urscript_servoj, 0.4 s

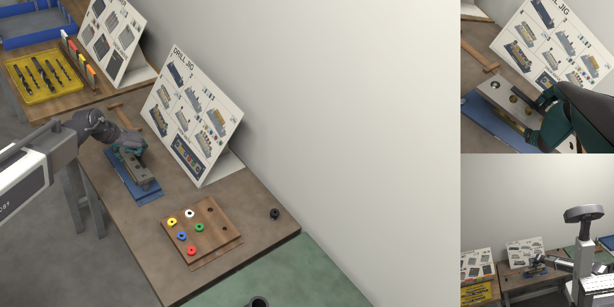R joints -43 78 89 -27 -51 47, 560 409 82, -1 -3 -100, 99 15 -2, 42, tips 15 18 122, 24 75 123, 5 75 124, -8 28 64, -17 31 56. Torso joints 704. Base. Camera 361 -523 1093, 36 59 -72, 89 -44 9
servoj([-0.7562, 1.3602, 0.089, -0.4734, -0.8894, 0.8135])
rq_move(140)
set_thumb([0.015, 0.018, 0.122])
set_index([0.024, 0.075, 0.123])
set_middle([0.005, 0.075, 0.124])
set_ring([-0.008, 0.028, 0.064])
set_little([-0.017, 0.031, 0.056])
set_torso([0.704])
set_base([0.000, 0.000, 0.0000])

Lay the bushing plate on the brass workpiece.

servoj([-0.7452, 1.3516, 0.086, -0.4511, -0.8477, 0.8058])
rq_move(181)
set_thumb([0.017, 0.052, 0.110])
set_index([0.022, 0.059, 0.120])
set_middle([0.005, 0.053, 0.116])
set_ring([-0.008, 0.028, 0.063])
set_little([-0.016, 0.031, 0.057])
